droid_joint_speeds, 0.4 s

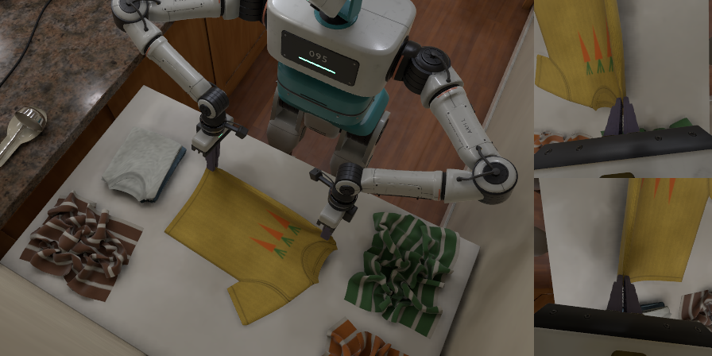R joints 104 47 -120 128 -108 68 -2, 389 -190 869, 19 -1 -98, 98 -7 19, 3. L joints 94 50 -110 123 -108 71 -17, 414 194 868, 19 -1 -98, -98 6 -19, 4. Torso joints 369. Base. Camera 877 272 2121, -38 -22 -90, -49 87 0

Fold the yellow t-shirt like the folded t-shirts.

[-0.21, 0.01, -0.13, 0.32, -0.62, 0.05, 0.49, 1.00, -0.19, 0.12, -0.14, 0.35, -0.57, -0.04, 0.38, 1.00, 0.000, 0.000, 0.000, 0.000]
